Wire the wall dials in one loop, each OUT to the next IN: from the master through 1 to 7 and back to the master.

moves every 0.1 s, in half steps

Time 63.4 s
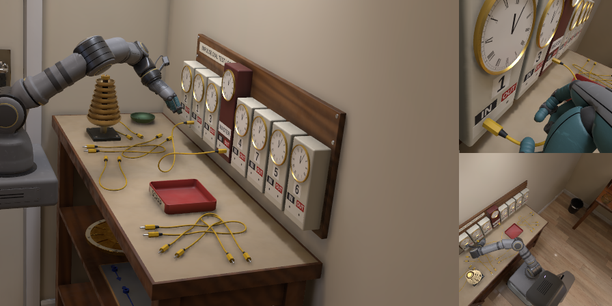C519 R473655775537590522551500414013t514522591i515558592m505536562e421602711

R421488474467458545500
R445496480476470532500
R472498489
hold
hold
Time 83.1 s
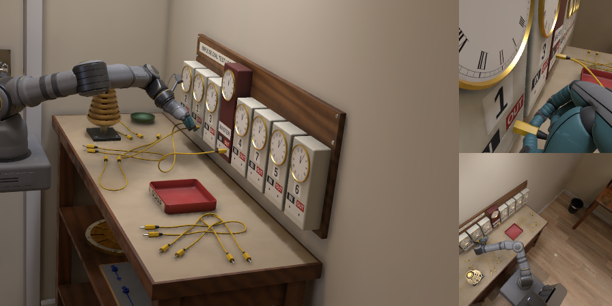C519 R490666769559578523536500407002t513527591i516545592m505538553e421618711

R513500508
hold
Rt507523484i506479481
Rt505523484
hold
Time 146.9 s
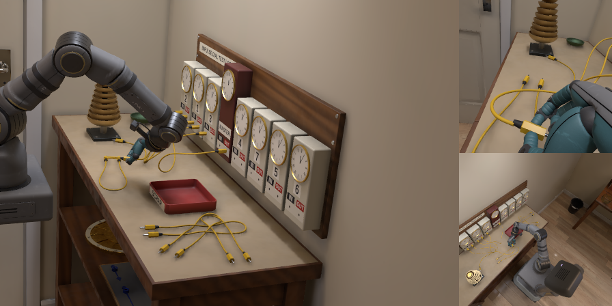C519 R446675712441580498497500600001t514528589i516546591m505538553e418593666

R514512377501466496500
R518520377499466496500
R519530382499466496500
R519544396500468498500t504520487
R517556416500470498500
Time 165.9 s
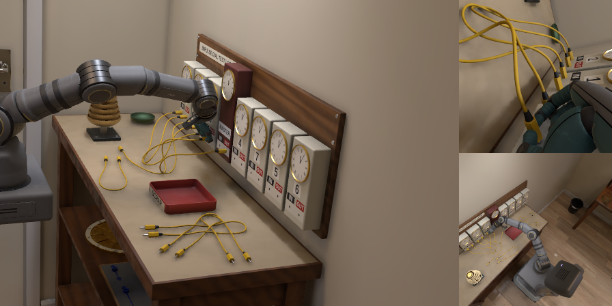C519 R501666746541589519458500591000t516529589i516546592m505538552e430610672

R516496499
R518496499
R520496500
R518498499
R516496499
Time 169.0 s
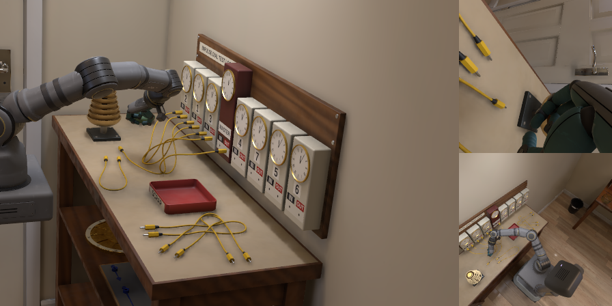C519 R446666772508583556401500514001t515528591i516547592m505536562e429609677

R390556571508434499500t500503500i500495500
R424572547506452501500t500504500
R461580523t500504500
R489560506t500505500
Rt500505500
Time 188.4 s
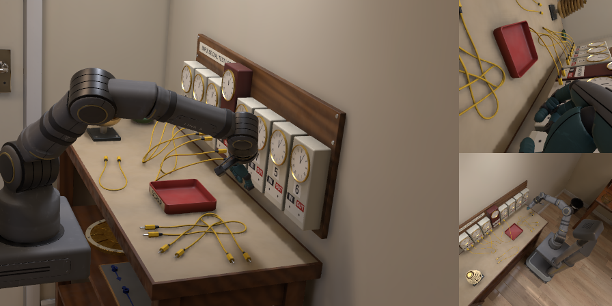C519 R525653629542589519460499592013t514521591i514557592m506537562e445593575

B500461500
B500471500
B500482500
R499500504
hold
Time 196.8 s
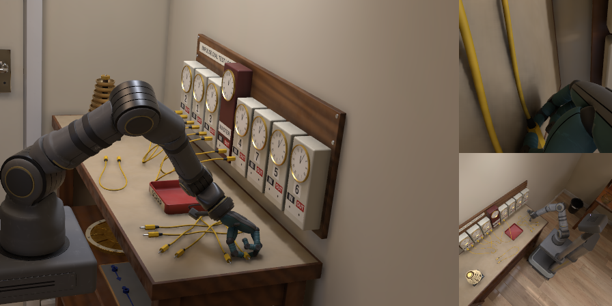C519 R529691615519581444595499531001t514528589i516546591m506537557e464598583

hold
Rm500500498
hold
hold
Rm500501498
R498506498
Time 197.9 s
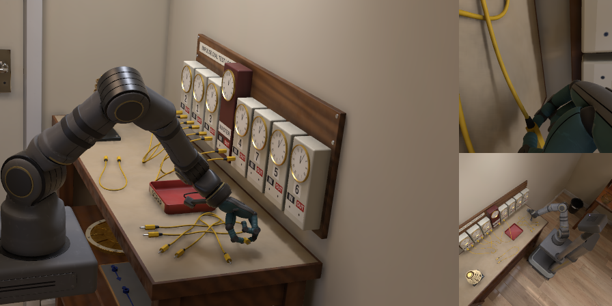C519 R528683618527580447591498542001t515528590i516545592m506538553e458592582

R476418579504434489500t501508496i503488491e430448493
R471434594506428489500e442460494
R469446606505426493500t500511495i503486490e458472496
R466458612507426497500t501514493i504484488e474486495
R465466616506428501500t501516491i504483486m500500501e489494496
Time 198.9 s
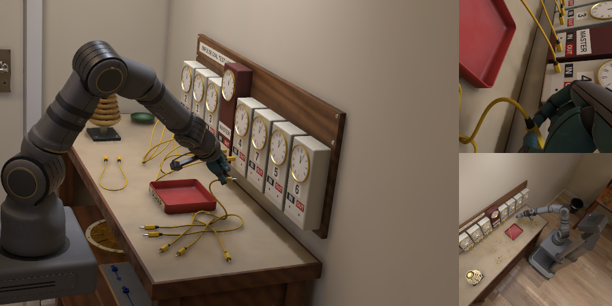C519 R515665665555584501508494600002t514527590i516545591m506538553e445582591

R470490623490428512500t502516491i504482484
R483500615490432510500t501515492i504483486
R502510602490444508500t502517491i505481484
R523514575495464505500t502519489i505479482
R532512548i505479481
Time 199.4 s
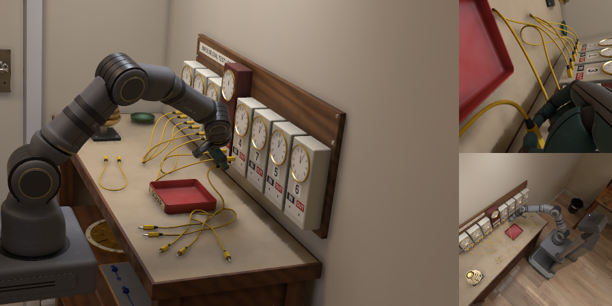C519 R513665691544588518462500592002t514527590i516545592m506538553e454590607

R526506523500496500500
hold
hold
hold
Rt503518490i505480482
Rt502516492i504482484
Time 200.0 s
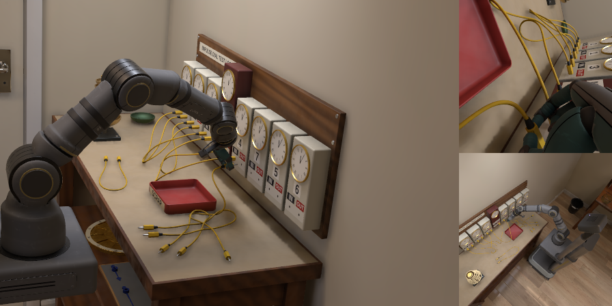C519 R515666693544588518461500592002t514527590i516545592m506538553e456594609

Rt502514493i504483486
Rt501510495i503486489m500500499
Rt501506497i503489491
R504500503
R510504510
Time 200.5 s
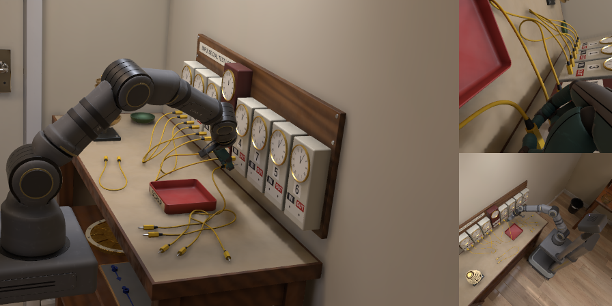C519 R515665693544588518461500592003t514526590i516545591m506538552e456594609

R514506513
R512504510
R511502506
R509500504
R510496502
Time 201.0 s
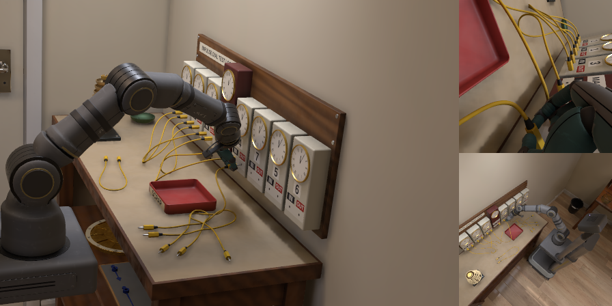C519 R518666695543588518461500592003t515526590i516545591m506538552e458597611

R508494499500498502500
R509492497499498504500
hold
R505496497t500510495i503487490m500500501
Rt501513494i504485489
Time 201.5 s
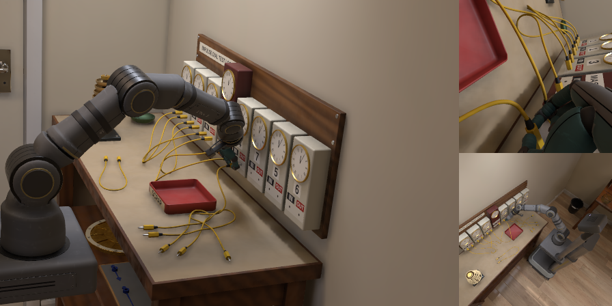C519 R519666695542589518460500592003t514526590i516545591m506538552e459598612

Rt501515493i504483487
Rt502517491i505482485
Rt502519490i505481483
R506496499t503520488i505480481
R508496501
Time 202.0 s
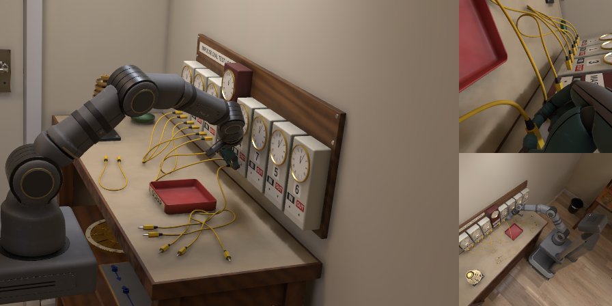C519 R519666695542589518460500592002t514526590i516545591m506538553e459598612

R512496502t503520489
R516498501
R518498499
R516498499
R519496497
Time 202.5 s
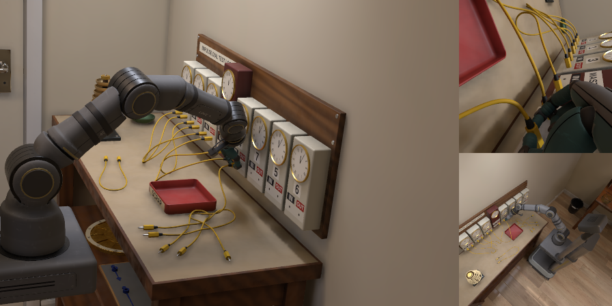C519 R520665696541589518460500592002t514527590i516545591m506538553e460599613

R519498497
R521498498
R523498498
hold
hold
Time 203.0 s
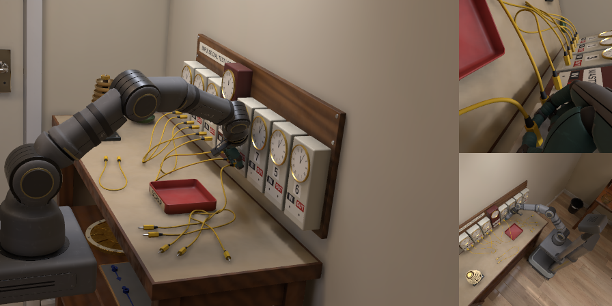C519 R522665696541589518460500592002t515527590i516545591m506538553e461600614

hold
R505498497t500514494i503484487
R498500498t500504498i501495497
Rt500499500i500501500
R498500498t500498500
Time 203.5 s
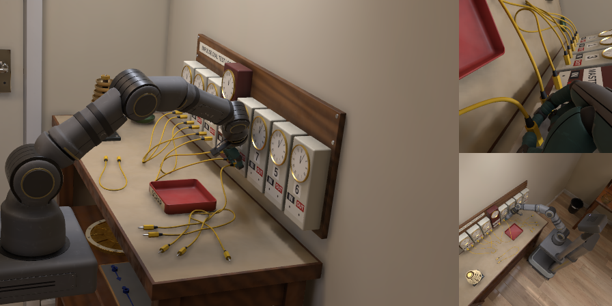C519 R522665696542589518461500592002t515527590i516546592m506538553e460600613

Rt500497500i499502500
Rt500497500i500502500
Rt499494500i499508499m500499502
Ri499509499m500499505
Rt499498501
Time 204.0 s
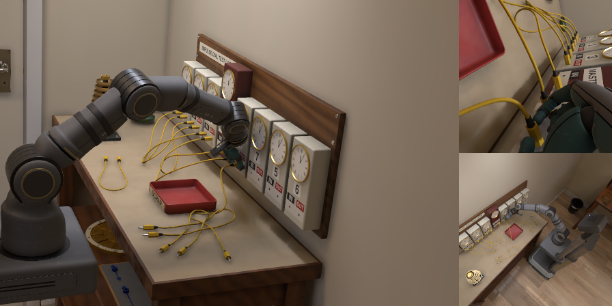C519 R521665696542589518461500592012t515521590i515553591m506537555e460600613

R498494498m500500505
R489476492t500502501i499502501m499500505
R477452482504506499500
R463428459515524495500m500500503
R459418436528546489500
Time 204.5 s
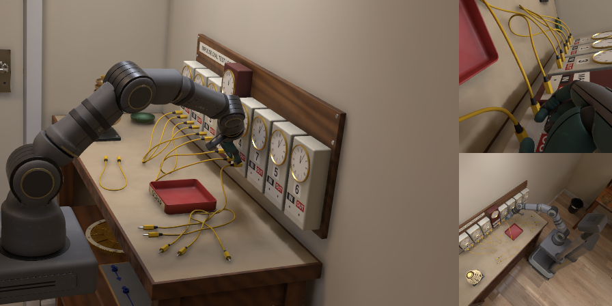C519 R519661694543589518462499593013t514521591i514557592m505537561e456593609

R483430414529558485500m500500501
R516452401526560482500e435446421
R540472402521556484500e470474421
R543486406515550486500e505500403
R539490409508546489500e528520389
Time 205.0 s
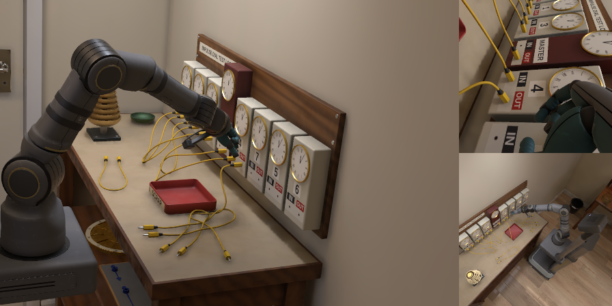C519 R521648674561578513504481598013t514522591i514558592m505537562e445582591

R536486415506542489500e527528393
R533486406504546487500e514526409
R525502385502558488500e495516428
R514526364497568491500e480502452
R498550355494576499500e473492479
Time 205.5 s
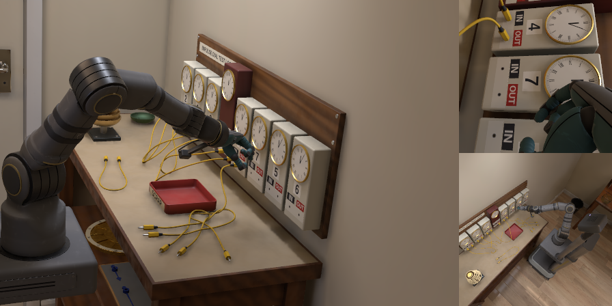C519 R527648651567573490539477589013t514522591i514558592m505537562e447586572

R483568357490578508500e477486502
R475578359489578518500e485486514
R472584363489578526500e501494514
R474592371492576533500e523510508
R478598394494566531500e542526502
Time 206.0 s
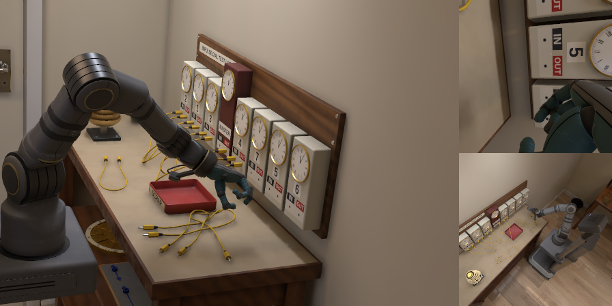C519 R522665620541578453583490555013t514522591i514558592m505537562e445585572

R487600435498544524500e557540498
R493586470e555540500
R497554491
hold
R500506500
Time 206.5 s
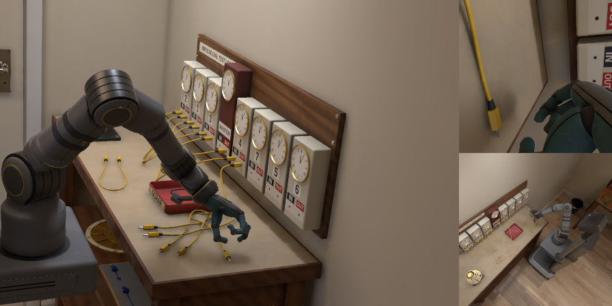C519 R519680611523581446592500538013t514522591i514558592m505537562e454591572

hold
hold
R496520509500512500500
R491540517500524500500
R491552517500526500500
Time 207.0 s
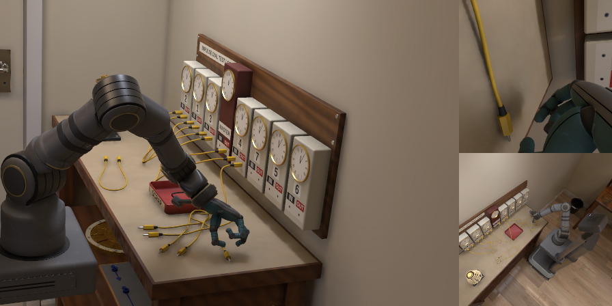C519 R518683613519581445594500533013t514522591i514558592m505537562e457594574

R494548511500518500500
R497538506
R498530502t500503500i500497500
R500520500t500505500i501495500
R500512498i501495500e509514497
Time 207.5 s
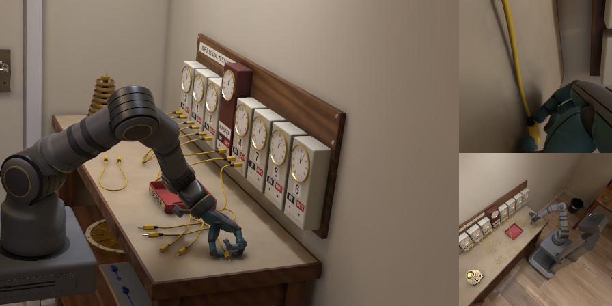C519 R518691614515581443597499525009t514524591i514556592m505537562e464599577

Ri501495500
R498510500500500502500i501495500
Ri501495500
Rt501502500i501495500
Ri501495500
Rt501502500
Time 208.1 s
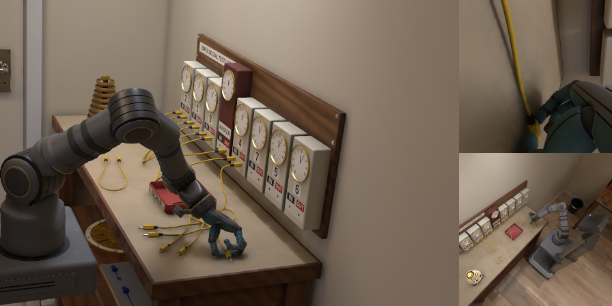C519 R518691614515581443597499525005t514527590i515554591m505537562e464600577

Rt501502500i501495500
Rt501502500i500500501
hold
Rt501503500
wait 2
Rt501503500
R500508498t501498500i500500501
Rt502506496i502492496m500500499
Rt503514491i503484491m500500497
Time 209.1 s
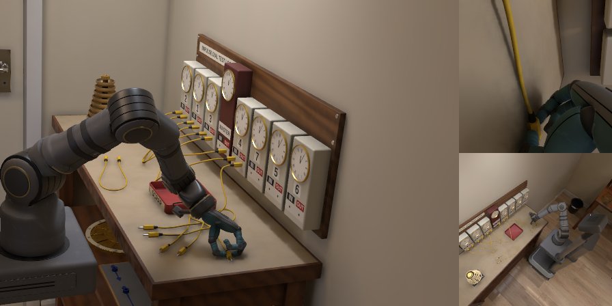C519 R518691614515581443597499525002t514530590i515553591m505537562e464600577

R498506500t504520486i505479486
Rt503519488i503481489m500500497
Rm500500497
hold
Rm500500497
hold
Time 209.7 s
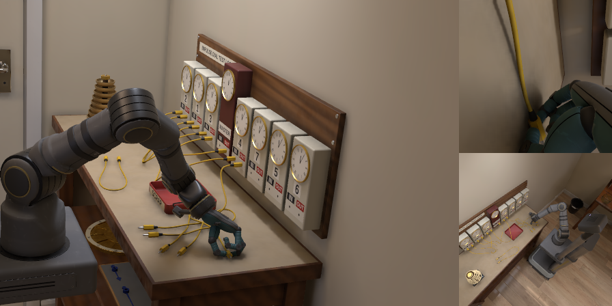C519 R517691614515581443597499525000t515533588i516551590m505537557e464600577

R500502498
R500490498m500500498
R500474500500496500500
R501454508502478500500t503517489i503483490m500500498
R501440518504454503500t502513492i502487492m500501498e442450471
R503436531504434503500t501509495i501490495e429446463
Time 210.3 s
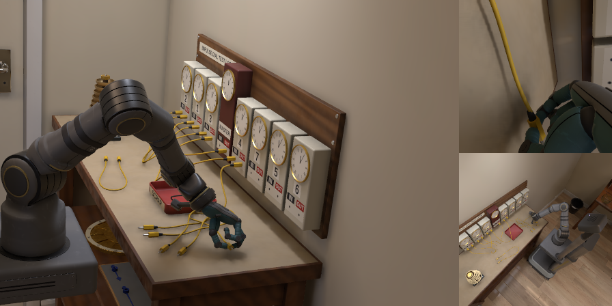C519 R518685616521582446594500535000t515533589i516551590m505537553e459595575

R503436541506422503500t501508496i501491496e428452462
R505442550506416503500t501510494i500489494e433462467
R504448556505414505500t502513492i503487492e443470476
R505456560503414507500t502515491i503485491e456474496
R505464562503416507500t503517489i504484489e460464542
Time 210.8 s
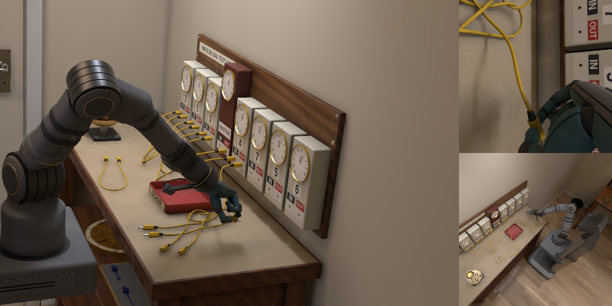C519 R519673627544584469557501582000t515532589i515551590m505538553e445586569

R508470554505430505500t503519487i504482488e456452596
R508470544506446501500e461458605
R506470534504458503500t502518488e476476577
R503476529501462504500t501514492i503485492m500501499e495494538
R508482534501456504500t500510495i502488495e517506517
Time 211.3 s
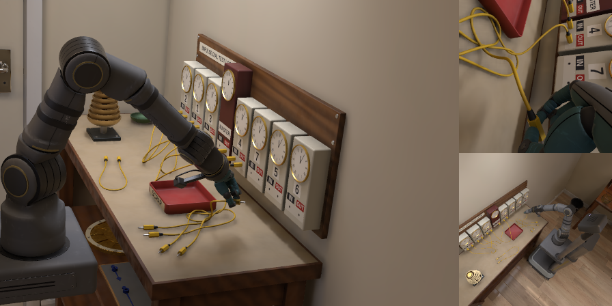C519 R521667637551586491518500598000t516533589i515551591m505538552e439580585

R514484547501440506500t500508496i502490496e544520506
R524486559501428506500
R536490561499422508500t500510494i502489494m500499501
R545498555499432506500t501513493i502487493
R551504544499458504500t502515491i503485491
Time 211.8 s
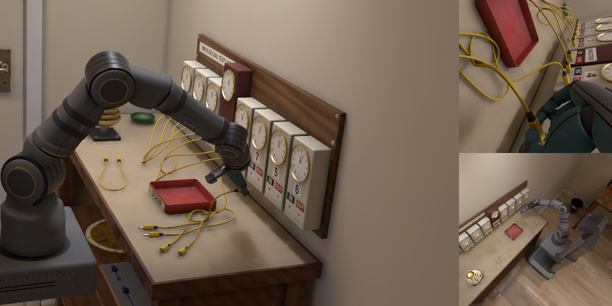C519 R526664649545588515469500595000t514532590i515550591m505538552e453587587

R545508531t503517489i504484489
R527504517500496500500t503519487i504482487
Rt503520486i505480486
Rt503519487i505481487
R502498498t502515490i503484490m500501499
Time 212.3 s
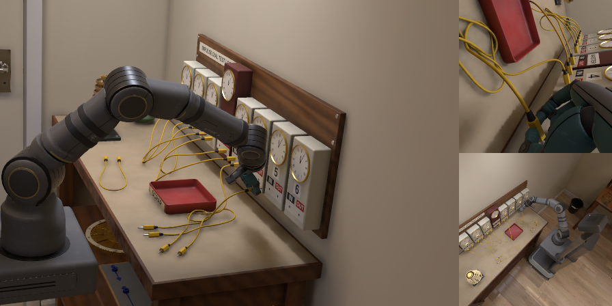C519 R531665654543588518461500592000t515532589i515550591m505538553e460593589

Rt501511494i502488493
Rt501509496i502491495
hold
hold
hold
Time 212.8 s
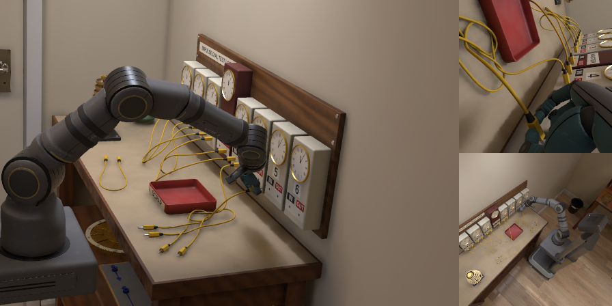C519 R532665654543588518462500592000t514532590i516550591m505539552e460593589

R506500501
R512502500
R516502501
R516502501
R514500502
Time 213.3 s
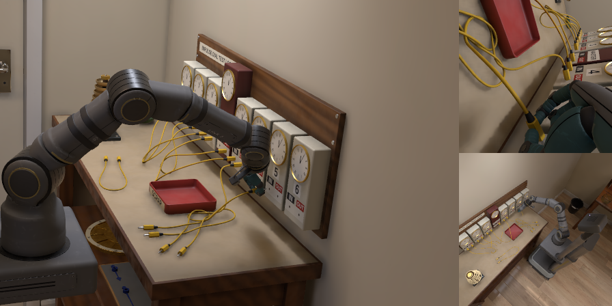C519 R534666654543588518462500592000t514532590i516550591m505539552e461595589

R509500504
R509500504
R510498502
R508496501500502502500
R508494501
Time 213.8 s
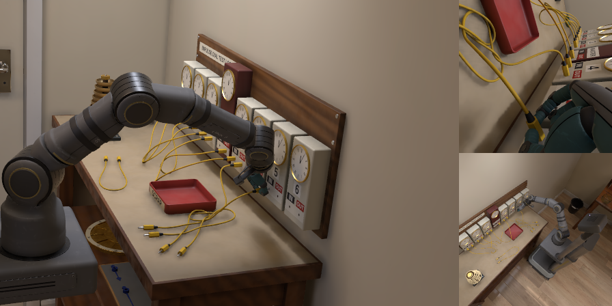C519 R536666654543588518462500592000t514532590i516550591m505539552e463596590

R504494503498502502500
Rt502510494i502489494m500499501
Rt502513492i502487492
Rt502512493i501488493
Rt501509495i499491495
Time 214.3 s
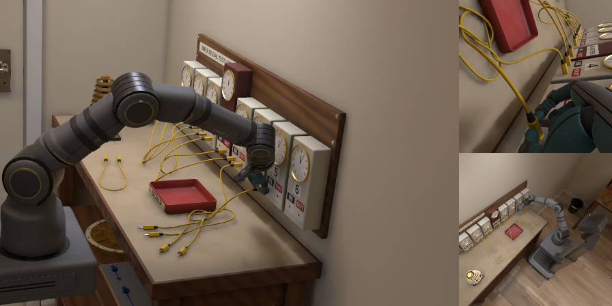C519 R536665655542589517462500593000t515532590i517550591m505538552e463596591

Rt501512493i501489493
Rt501510494i501490494
R504500499502502500500t502513493i503487493
R510500500t502515491i503485491
R514500502t503517489i504483489
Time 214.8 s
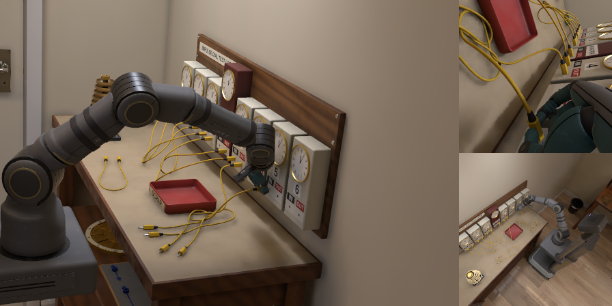C519 R536665655542589517463500593000t515532590i515551591m505538553e463596591

R518500501500502500500t503519487i504481487
R518500501t503520485i505480485
R518500499t503520486
R518498499
R521498498t502519487
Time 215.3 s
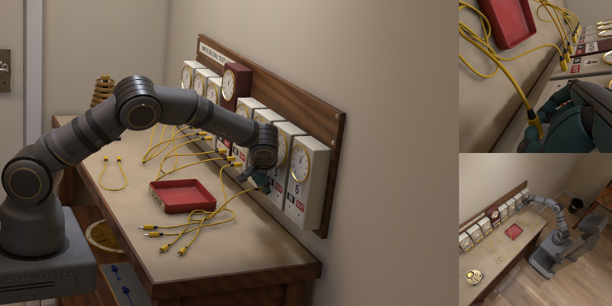C519 R538665656542589517463500593000t517533589i515551591m505538553e464598592

R521498498
R523500498
hold
R521498498
hold
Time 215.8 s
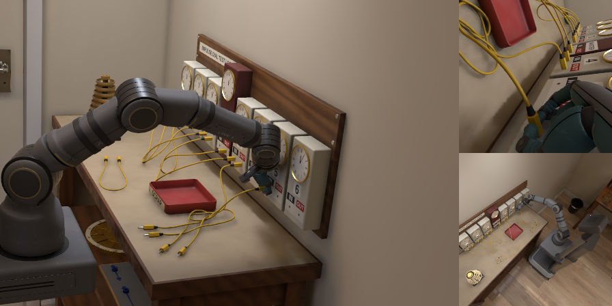C519 R539665656542589517462500593000t519534588i515552591m505538553e465599592

hold
hold
R507498497t499515491i504482489
R498500498t499506497i501492497
R496500497t500499500i500499500
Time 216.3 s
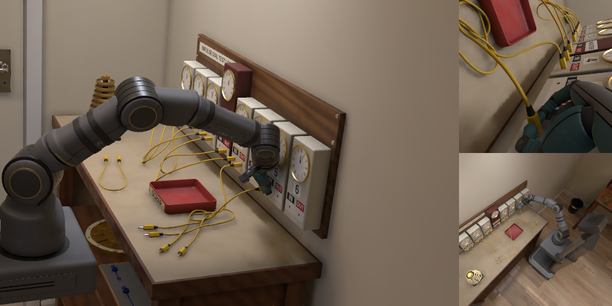C519 R539665656543589517463500593000t519534588i515552592m505538553e465599592

Ri500501500
Rt500498500i500502499
Rt500498500i500502499
Rt500495500i500504499m500500501
Rt498495501i499502500m500499503
R492498497t498495501i500501500m500499504
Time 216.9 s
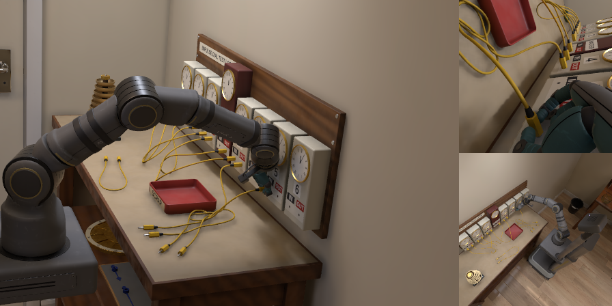C519 R539665656543589517464500593005t519529589i515556591m505538553e464598592

R485498495500498500500t497496501m500500505
R477498492t497497501m500500505
R475500491500498498500m500500505
R475500491500498498500t499498501
R477500492500498498500t499499500m500500503
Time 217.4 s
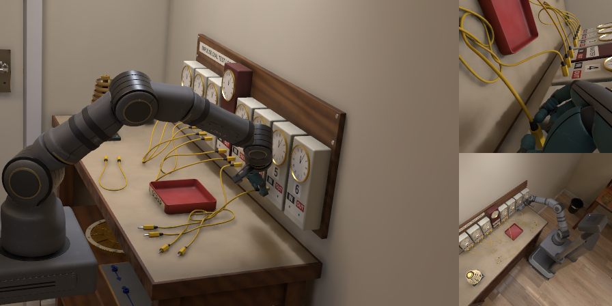C519 R535665654543588517463500593010t515524590i515556591m505537561e461595590

hold
R492500497
hold
hold
R502500500
R504500501t500502500i500497500
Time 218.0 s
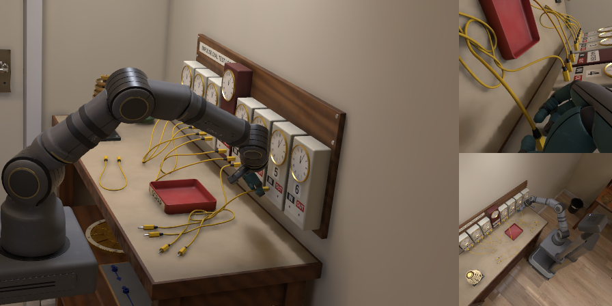C519 R533665654543588518462500592010t515524590i515556591m505537562e460594589

Rt500504500i500495500
hold
R502498500i501495500
Rt500502500i501496500
hold
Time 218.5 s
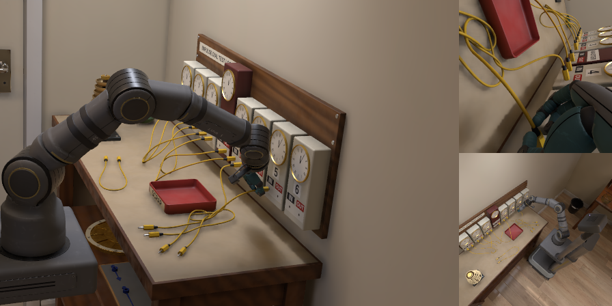C519 R533665654543588518462500592003t515528590i516549592m505537562e461594589

Rt500502500i500498500
Rt500502500
Rt500502499i500496498m500500499
Rt501508496i502491495m500500497
Rt502511494i503487493
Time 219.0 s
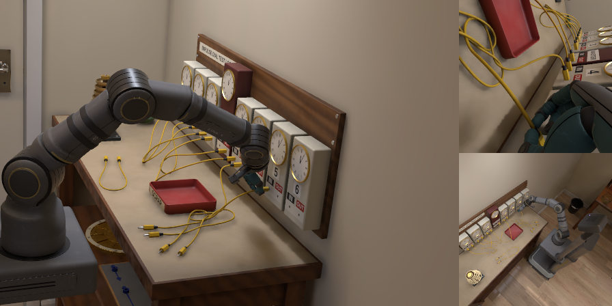C519 R533665654543588518462500592000t515531589i516546590m505537561e461594589

Rt501507497i501492496m500500497
Rt500504498i500495498m500500497
Rt500503499i500496499
Rt500502499i500497499m500500497
Rt500501500i500498500
hold
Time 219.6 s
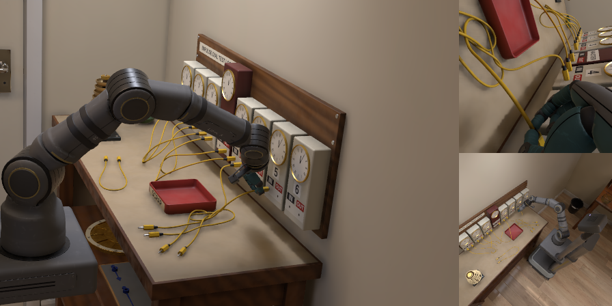C519 R533665654543588518462500592000t515530590i516545591m505537556e461594589

R503500496t500501500i500499500m500500501
R505498495m500500502
Rt500501500m500500503
hold
R507500497m500500502
R511500498m500500502
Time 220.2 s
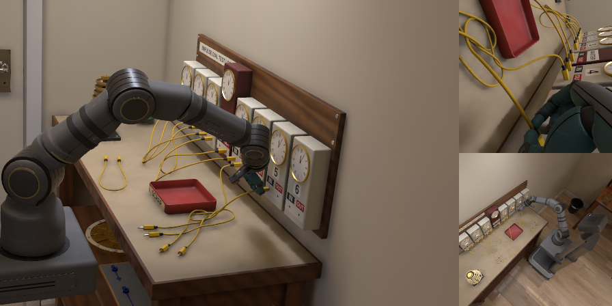C519 R533665654543588518462500592000t515530590i516546592m505537558e461594589

R513500498
R514500499
R516500499m500500501
R518500499
R522500500
